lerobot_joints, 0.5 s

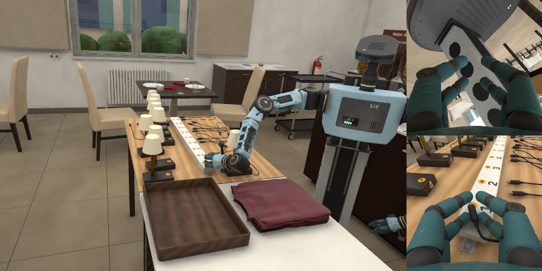R joints 84 50 -130 60 61 -102 -130, 390 -623 864, -51 -79 -33, -84 54 0, 3, tips 19 -9 131, 19 10 131, -19 13 132, -19 -13 132. L joints -6 33 -97 33 7 50 -146, -26 223 477, -10 -77 -63, 66 -53 53, 17, tips 19 17 131, 19 -17 131, -19 -16 131, -19 17 131. Torso joints 670. Base. Camera 1579 -200 1465, -87 -34 -36, -38 92 7
{"right_j1.pos": 84.4, "right_j2.pos": 50.3, "right_j3.pos": -130.1, "right_j4.pos": 59.9, "right_j5.pos": 60.6, "right_j6.pos": -102.4, "right_j7.pos": -130.0, "right_grip.pos": 3, "right_thumb_x.pos": 18.6, "right_thumb_y.pos": -9.3, "right_thumb_z.pos": 131.0, "right_index_x.pos": 18.6, "right_index_y.pos": 9.7, "right_index_z.pos": 131.2, "right_middle_x.pos": -18.6, "right_middle_y.pos": 13.1, "right_middle_z.pos": 131.9, "right_ring_x.pos": -18.6, "right_ring_y.pos": -13.5, "right_ring_z.pos": 131.9, "left_j1.pos": -5.5, "left_j2.pos": 33.3, "left_j3.pos": -97.4, "left_j4.pos": 33.2, "left_j5.pos": 6.8, "left_j6.pos": 50.4, "left_j7.pos": -146.0, "left_grip.pos": 15, "left_thumb_x.pos": 18.6, "left_thumb_y.pos": 16.8, "left_thumb_z.pos": 131.2, "left_index_x.pos": 18.6, "left_index_y.pos": -16.6, "left_index_z.pos": 131.1, "left_middle_x.pos": -18.6, "left_middle_y.pos": -16.4, "left_middle_z.pos": 131.0, "left_ring_x.pos": -18.6, "left_ring_y.pos": 16.7, "left_ring_z.pos": 131.1, "t1.pos": 670.5, "forward.pos": 0.0, "left.pos": 0.0, "turn_left.pos": 0.0}

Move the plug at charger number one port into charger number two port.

{"right_j1.pos": 89.4, "right_j2.pos": 53.5, "right_j3.pos": -130.1, "right_j4.pos": 65.0, "right_j5.pos": 58.7, "right_j6.pos": -105.8, "right_j7.pos": -131.4, "right_grip.pos": 3, "right_thumb_x.pos": 18.6, "right_thumb_y.pos": -9.8, "right_thumb_z.pos": 131.0, "right_index_x.pos": 18.6, "right_index_y.pos": 10.2, "right_index_z.pos": 131.1, "right_middle_x.pos": -18.6, "right_middle_y.pos": 4.6, "right_middle_z.pos": 130.1, "right_ring_x.pos": -18.6, "right_ring_y.pos": -5.5, "right_ring_z.pos": 130.1, "left_j1.pos": -5.5, "left_j2.pos": 33.4, "left_j3.pos": -97.4, "left_j4.pos": 33.4, "left_j5.pos": 6.8, "left_j6.pos": 50.3, "left_j7.pos": -146.0, "left_grip.pos": 16, "left_thumb_x.pos": 18.6, "left_thumb_y.pos": 16.4, "left_thumb_z.pos": 130.7, "left_index_x.pos": 18.6, "left_index_y.pos": -17.2, "left_index_z.pos": 130.6, "left_middle_x.pos": -18.6, "left_middle_y.pos": -16.8, "left_middle_z.pos": 131.1, "left_ring_x.pos": -18.6, "left_ring_y.pos": 16.5, "left_ring_z.pos": 131.1, "t1.pos": 670.5, "forward.pos": -0.1, "left.pos": 0.1, "turn_left.pos": 0.0}
